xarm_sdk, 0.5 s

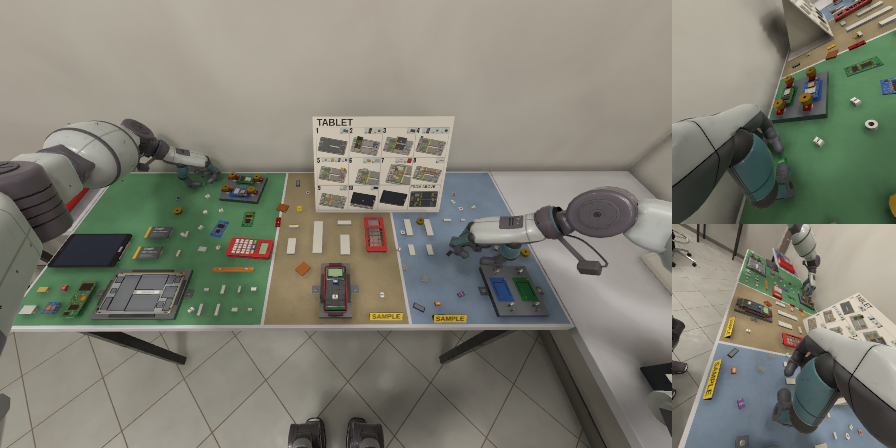R 432 -338 116, 1 0 -100, 43 90 0, 12, tips 24 35 133, 26 81 135, 9 54 93. L 814 490 1, 0 -1 -100, -46 89 -1, 8, tips 24 -38 133, 26 -79 135, 9 -54 93. Base. Head 0 53. Camera 122 0 666, 60 0 -80, 0 -100 0
right.set_servo_cartesian([431.7, -338.1, 116.1, 179.8, 0.3, 154.5])
right.set_gripper_position(83)
right.move_thumb(24.1, 35.4, 133.4)
right.move_index(26.1, 80.6, 135.4)
right.move_middle(8.8, 54.2, 92.8)
left.set_servo_cartesian([814.3, 490.1, 1.5, -179.6, 0.1, -152.8])
left.set_gripper_position(59)
left.move_thumb(24.0, -38.1, 133.4)
left.move_index(26.1, -79.0, 134.9)
left.move_middle(8.9, -54.3, 92.8)
base.move(0.0, 0.0, 0.0)
head.move(0.0, 52.8)

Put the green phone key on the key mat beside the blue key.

right.set_servo_cartesian([431.6, -337.9, 116.0, 179.8, 0.3, 154.5])
right.move_thumb(24.2, 35.7, 133.4)
right.move_index(26.2, 79.8, 135.4)
right.move_middle(8.8, 54.2, 92.5)
left.set_servo_cartesian([814.6, 490.1, -2.0, -179.6, 0.1, -152.8])
left.set_gripper_position(61)
left.move_thumb(23.9, -38.1, 133.4)
left.move_index(26.0, -79.0, 134.8)
left.move_middle(8.9, -54.3, 93.0)
